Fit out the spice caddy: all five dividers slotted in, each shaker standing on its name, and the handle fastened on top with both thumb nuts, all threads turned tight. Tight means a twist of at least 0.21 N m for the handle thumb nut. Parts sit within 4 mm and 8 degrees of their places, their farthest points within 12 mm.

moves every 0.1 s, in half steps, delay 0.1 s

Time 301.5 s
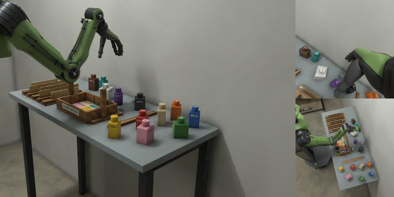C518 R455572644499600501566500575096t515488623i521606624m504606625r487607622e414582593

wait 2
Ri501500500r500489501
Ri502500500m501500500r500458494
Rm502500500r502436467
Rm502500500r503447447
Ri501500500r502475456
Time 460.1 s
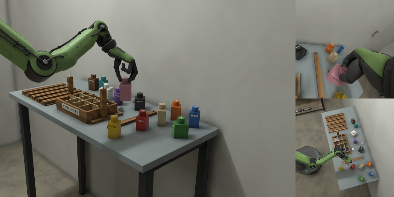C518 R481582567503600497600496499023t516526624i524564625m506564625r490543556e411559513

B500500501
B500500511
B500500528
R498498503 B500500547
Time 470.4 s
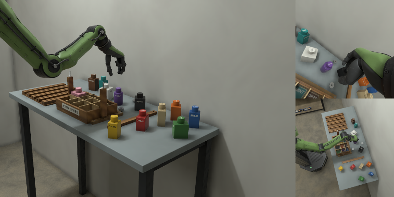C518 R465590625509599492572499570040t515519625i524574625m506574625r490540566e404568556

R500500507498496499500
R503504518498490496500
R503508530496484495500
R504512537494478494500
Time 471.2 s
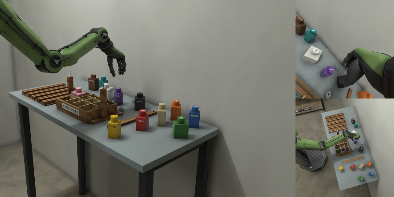C518 R467593635518598488556500583040t515519625i524574625m506574625r490540566e404564564

R501550519498488496500
R499538509
R499522502
hold
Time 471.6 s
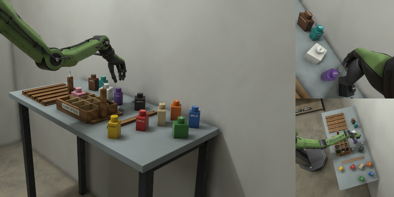C518 R468603640522597488547501588040t515519625i524574625m506574625r490540566e403563566

hold
hold
hold
R498514499
R498530499
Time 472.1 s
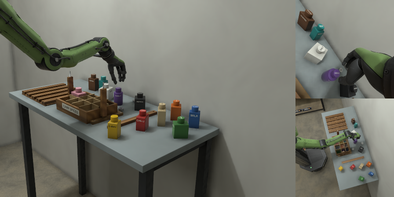C518 R467604640522597488547500588040t515519625i524574625m506574625r490540566e403563566

R498540499
R499538502
R499534502
R500526500
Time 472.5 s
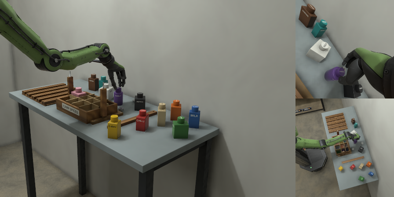C518 R467612640521597488547500588040t515519625i524574625m506574625r490540566e402564566

R500514500
hold
hold
Rt500505500i500496500m500495500
Rt500506500i500495500
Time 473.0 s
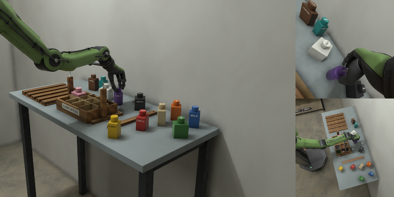C518 R467614640521597488547500588040t515519625i524574625m506574625r490540566e402564566

Rt500506500i500495500m500495500
Rt500505500i500495500m500494500
Rt500505500i500495500m500495500
Rt500505500i500495500m500494500
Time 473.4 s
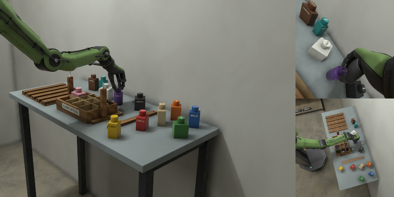C518 R467614640521597488547500588028t515525625i524569625m506568626r490540566e402564566

Rt500500499i500495500m500499500
R500500500500500500500t500505499i499498500m500497499
Rt501510498i499497499m500496498r500501498
Rt501515496i499496498m500494497r500500497
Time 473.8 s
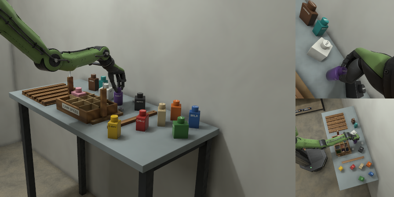C518 R467614640521597488547500588025t515525625i524565626m506566626r490540566e402564566

hold
Ri499494498m499493497r500500497
Rt501513497r500500497
hold
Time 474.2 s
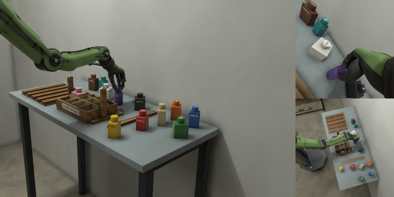C518 R467614640521597488547500588023t515528624i524566625m506566625r490540563e402564566

Rm500493498r500501497
R500496500
R500486500
R498472499r500501497
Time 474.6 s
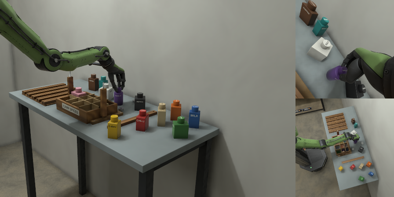C518 R467614640521597488547500588023t515528624i524566625m506565625r490541559e402564566

R498454496
R496440491500502500500
R491434476500506500500
R485438459500508500500
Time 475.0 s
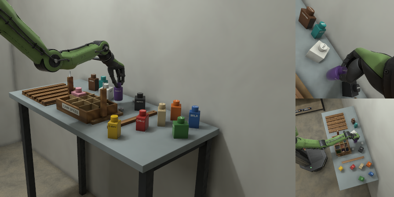C518 R467606639522597488548500588023t515528624i524566625m506565626r490542556e402565565

R479446441501512503500
R475452432501514503500
R475462432501514503500
R477472440500512500500
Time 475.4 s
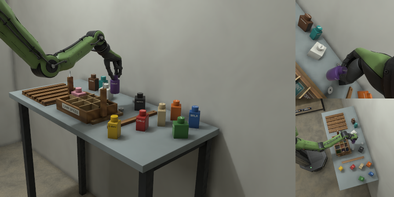C518 R463594629520597487554500584023t515528624i524566625m506565626r490542556e401570557

R483480453500510500500
R487486467499508502500
R494492483
hold
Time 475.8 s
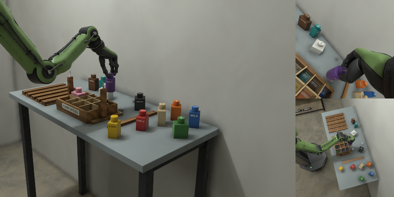C518 R459590619519597486560500580023t515528624i524566625m506565626r490542556e400573550

hold
hold
hold
hold
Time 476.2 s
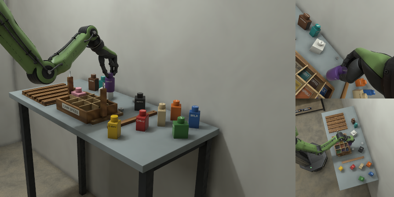C518 R459589618518597486561500579023t515528624i524566625m506565626r490542556e400573550

R500500500t500513497r500501500
R500506500e500508500
R500510500e498514499
R498508499
hold
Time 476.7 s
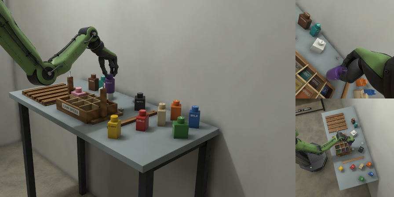C518 R459591618518597486561500579023t515528625i524566625m506566626r490543556e400575550

hold
hold
R494494487500502500500
R488490470500506500500
R479482448500510500500
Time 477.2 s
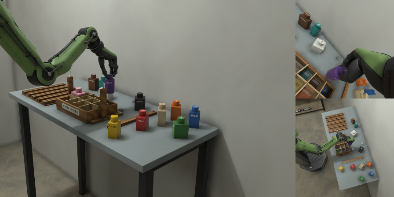C518 R458591617518597486561500579023t515528625i524566625m506566626r490543556e400575549

R470478432500514500500
R467484418498516499500
R466498415498516499500
R476522435497512501500
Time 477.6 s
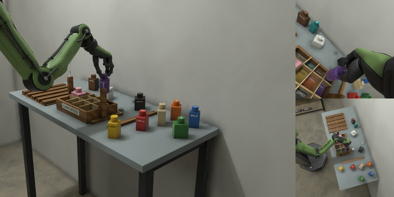C518 R453587604517597484568500573023t515528625i524566625m506566626r490543556e399578539

R487540462
R496546486
R499540497
R499526502
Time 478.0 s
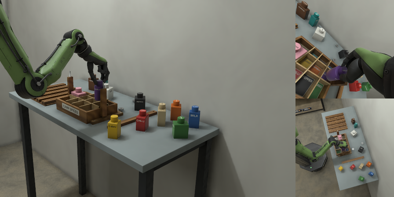C518 R450594594516597482572501570023t515528625i524566625m506566626r490543556e396581528

R499508502502500501500
hold
R500498500500500500500
hold
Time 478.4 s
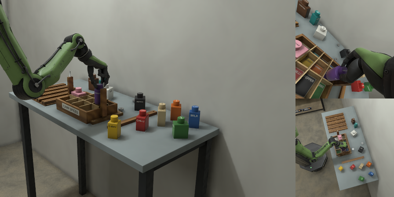C518 R450597595516597483572501570023t515528625i524566625m506566626r490543556e395581527

hold
R501500503
hold
R501498503
hold
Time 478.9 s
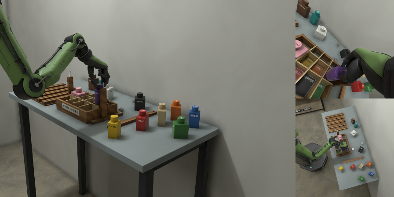C518 R450597595515597483572501570023t515528625i524566625m506566626r490543556e395581527

hold
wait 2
R500510500
R500522500502500501500
R498534499
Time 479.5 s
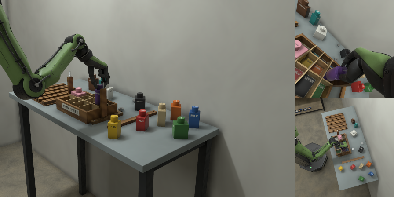C518 R450598595515597483572501570023t515528625i524566625m506566626r490543556e395581527

R498538499
R500542500501498503500
R500540500
R500536500
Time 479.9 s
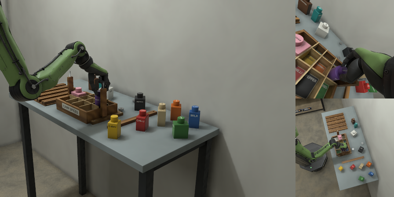C518 R450606595514598484571501570023t515528625i524566625m506566626r490543556e393582525

R498530499502500501500
R499516502
hold
hold
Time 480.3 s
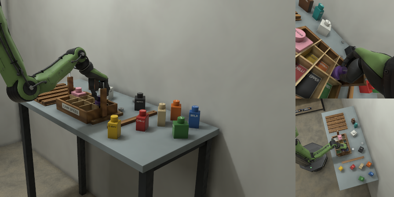C518 R450611595514598484571501570023t515528625i524566625m506565626r490543556e391583524

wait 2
Rt500506499i500497500m500496499
R500500500t501500500i500499500m500499500
R500498500t500499500i500502500m500502500
R500496500t500498500i500503500m500503500
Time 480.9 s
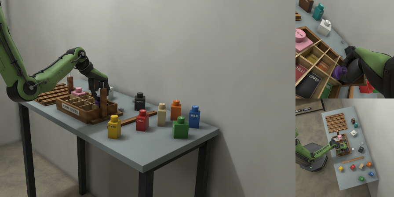C518 R450611595514598484571501570025t515526625i524566626m506566626r490543556e391583524

R500492500t500497500i500504500m500504500
R500484500t500494500i500506500m500506500r500499502
R500474500498500499500i500504500r500498506
R500468500t500497500r500497507
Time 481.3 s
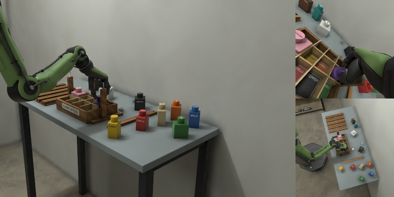C518 R450609595514598484571501570034t515522625i524571625m506571626r490542557e392583524

R500464500r500498506
R500464500498502499500r500499504
R500472500r500500503
R500482500
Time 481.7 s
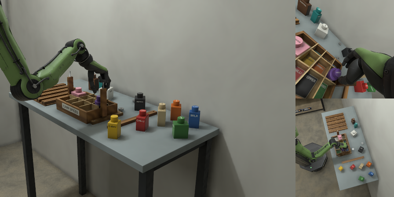C518 R450602595515597483572502570038t515520625i524572625m506573626r490540564e394582526

R500492500
R500496500
hold
hold
hold
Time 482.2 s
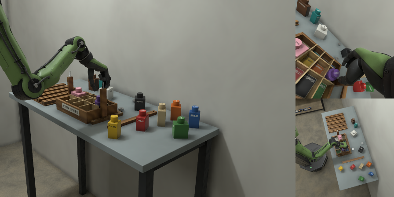C518 R450600595515597483572502569038t515520625i524572625m506573626r490540566e395582526

hold
hold
R499502502
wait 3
R500486500501500498500
R501472505i500501500
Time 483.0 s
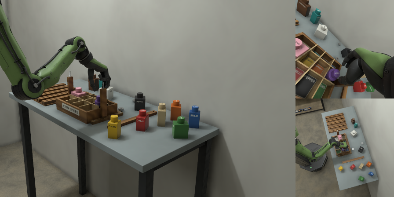C518 R450600595515597483572502570038t515520625i524572625m506573626r490540566e395582527

R509460519502502501500
R516458537503504502500m500501500
R527464560507504504500i500501500
R535474576508502507500t500499500
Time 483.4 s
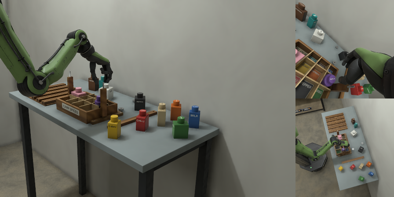C518 R452592600514598485573500568039t515520625i524573626m506574626r490540566e397580532

R535484576508502507500
R529490566509502505500
R523496548507502504500
R515496534505502503500
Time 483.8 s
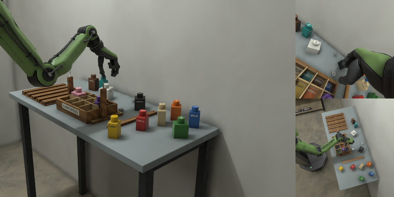C518 R459590615509599490574500567040t515519625i524574626m506574626r490540566e402575547

R508498518
hold
hold
hold
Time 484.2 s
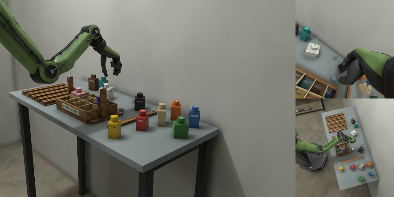C518 R460589618508599491574500567040t515519625i524574626m506574626r490540566e403573551

B500500501
B502500509
B506500524
B510500544
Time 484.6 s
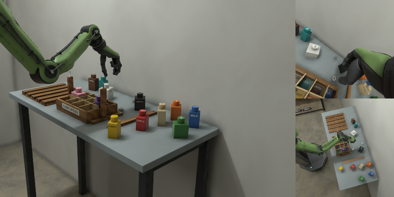C518 R459589620508599492574500568040t515519625i524574626m506574626r490540566e403573551

R499502506 B513501560
B515501571
R497500505 B517501576
R499500502500500500500 B517501577
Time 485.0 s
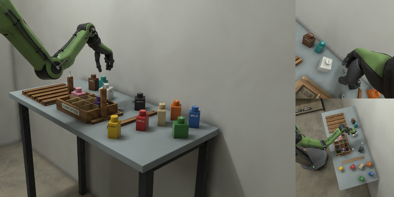C518 R447589647509599493562500578040t515519625i524574626m506574626r490540566e402573567

B516501572
B513501561
R499498497 B510501545
B506501526
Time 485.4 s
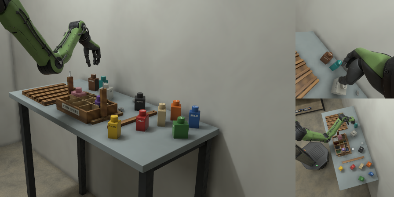C518 R428590674510599494547500588040t515519625i524574626m506574626r490540566e398573588

R501498494
hold
hold
R500500500
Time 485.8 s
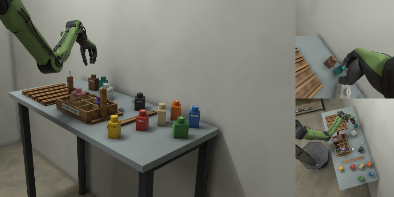C518 R424589677510599495544500590040t515519625i524574626m506574626r490540566e396573593

hold
hold
hold
R502500513 B500500500
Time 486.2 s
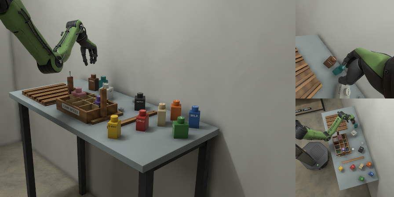C518 R425589677510599495545500590040t515519625i524574626m506574626r490540566e396573593

R502502532502502504500
R502504552503502506500
R503506567505502507500
R506512577505502507500
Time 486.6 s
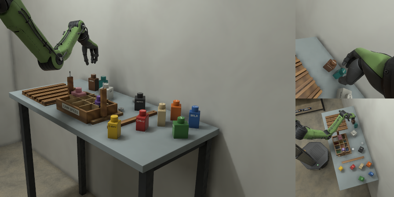C518 R425590684507600496545500589040t515519625i524574626m506574626r490540566e396571597

R508522577507504508500
R506538561505504507500
R504548544504502505500
R503546523
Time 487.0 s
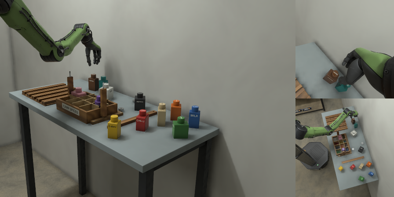C518 R426596699501600499547500588040t515519625i524574626m506574626r490540566e395563608

R502538508502500501500
R500522500
hold
hold
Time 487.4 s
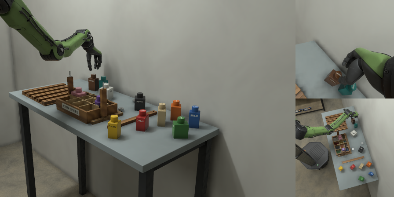C518 R426602701501600500547500588040t515519625i524574626m506574626r490540566e394562609

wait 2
R498516499
R498530499
R498540499
R500538500
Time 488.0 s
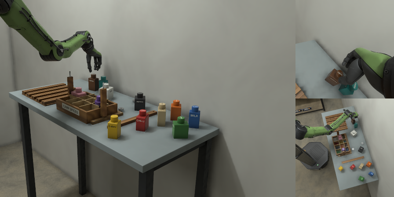C518 R426605700501600500547500588040t515519625i524574626m506574626r490540566e394563608

R500534500500500500500
R500526500
R500514500
hold
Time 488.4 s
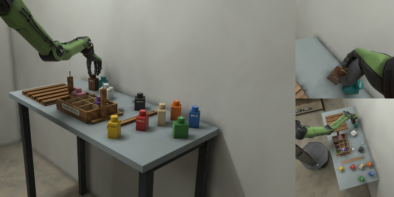C518 R426612700500600500547500588040t515519625i524574626m506574626r490540566e394563608

R498500499
R498500499500500500500t500506500i500495500m500495500
Rt500507500i500494500m500494500
Rt500507500m500494500
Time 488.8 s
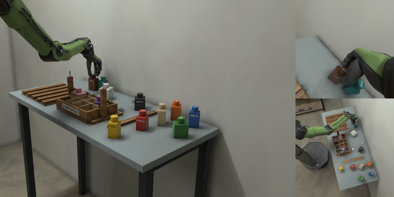C518 R426613700500600500547500588035t515522625i524572626m506572626r490540566e393563608

Rt500506500i500494500m500494500
Rt500506500i500494500m500494500
Rt500501500i500494500m500497500
Rt501504499i499498500m500498499
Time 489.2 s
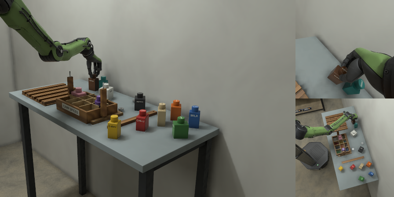C518 R426613700500600500547500588025t515526625i524566626m506566626r490540566e393563608

Rt501509497i499497499m500496498r500500499
Rt502515496i499496498m500495497r500500497
Ri499495498m500494497
Ri499494498r500500497
